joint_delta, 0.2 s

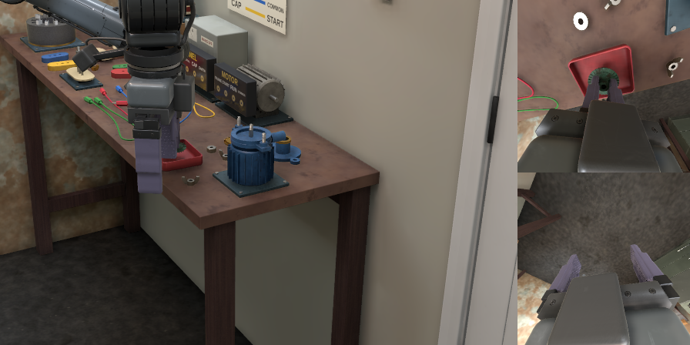R joints -34 98 14 101 -69 3 105, 363 -552 1175, 0 0 -100, 0 -100 0, 94. L joints -28 4 -1 100 -9 -71 17, 238 247 867, 0 0 -100, 9 -100 0, 19. Torso joints 769. Base. Camera 557 -1520 1622, -6 90 -42, 100 8 1

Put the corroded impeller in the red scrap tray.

L509500494469516522488481 B500500500
